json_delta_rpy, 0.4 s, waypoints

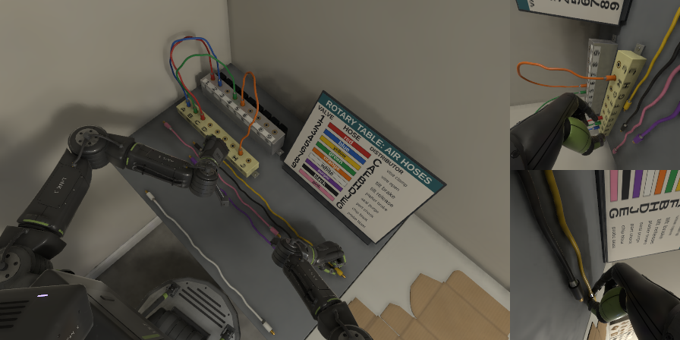R 502 -351 12, -14 -72 -69, 98 -19 0, 0, tips 15 36 122, 16 58 123, 7 44 65, -10 42 58, -22 41 53. L 561 181 120, 13 72 -68, -98 18 0, 13, tips 15 -27 124, 15 -67 125, 6 -43 74, -10 -40 66, -22 -39 59. Base. Camera 241 -212 1034, 35 23 -91, 57 -82 1

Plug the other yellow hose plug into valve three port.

{"right": {"position": {"x": 1.1, "y": 3.1, "z": 3.8}, "rotation": {"roll": 0.1, "pitch": 0.1, "yaw": 0.0}, "thumb": {"thumb_x": 5.9, "thumb_y": 31.8, "thumb_z": -15.9}, "index": {"index_x": 6.2, "index_y": -31.0, "index_z": -16.0}, "middle": {"middle_x": 0.0, "middle_y": 1.0, "middle_z": -1.7}, "ring": {"ring_x": -0.2, "ring_y": 1.1, "ring_z": -2.4}, "little": {"little_x": 0.0, "little_y": 1.0, "little_z": -1.5}}, "left": {"position": {"x": 0.2, "y": 0.0, "z": 0.0}, "rotation": {"roll": -0.1, "pitch": -0.1, "yaw": 0.1}, "thumb": {"thumb_x": 0.2, "thumb_y": 0.4, "thumb_z": -0.3}, "index": {"index_x": -0.1, "index_y": 0.2, "index_z": 0.0}, "middle": {"middle_x": -0.1, "middle_y": 0.0, "middle_z": 0.1}, "ring": {"ring_x": -0.1, "ring_y": 0.0, "ring_z": -0.4}, "little": {"little_x": 0.7, "little_y": 0.0, "little_z": -0.6}}, "base": {"forward": -0.2, "left": 0.0, "turn_left": 0.0}}
